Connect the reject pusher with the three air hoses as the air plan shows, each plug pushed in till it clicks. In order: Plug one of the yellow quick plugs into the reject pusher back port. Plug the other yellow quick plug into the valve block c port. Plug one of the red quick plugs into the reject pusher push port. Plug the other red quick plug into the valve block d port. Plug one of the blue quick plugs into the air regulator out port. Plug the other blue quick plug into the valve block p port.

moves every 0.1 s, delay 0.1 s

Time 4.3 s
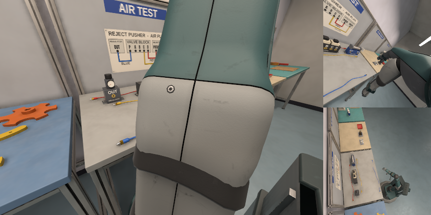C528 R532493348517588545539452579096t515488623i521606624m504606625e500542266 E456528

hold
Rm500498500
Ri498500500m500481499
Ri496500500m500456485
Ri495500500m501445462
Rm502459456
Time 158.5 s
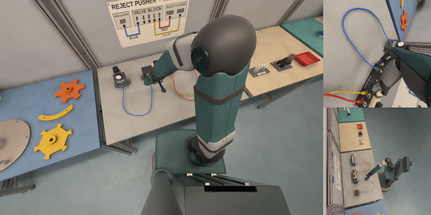C564 R486657373536578552407536510032t516515608i516579609m506543574e522537296 E500564

hold
R501499500500501500500
hold
R500500500500500500500
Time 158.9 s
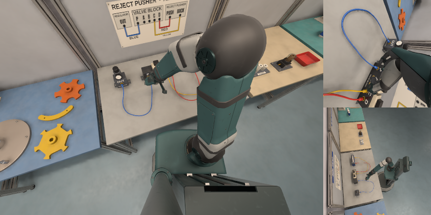C564 R488655372536578551407534513032t516515608i516579609m506543574e524536294 E500564

hold
R500500500
hold
hold
hold
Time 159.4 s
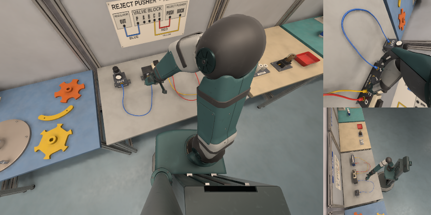C564 R488655372536578551407534513032t516515608i516579609m506543574e524536294 E500564

hold
hold
hold
hold
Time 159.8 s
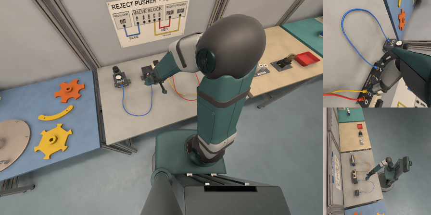C564 R488655372536578551407534513032t516515608i516579609m506543574e524536294 E500564

hold
hold
hold
hold
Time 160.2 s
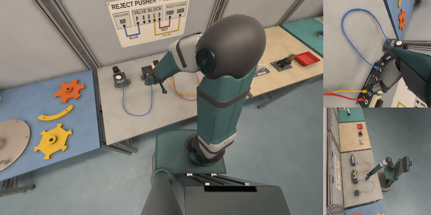C564 R488655372536578551407534513032t516515608i516579609m506543574e524536294 E500564

done
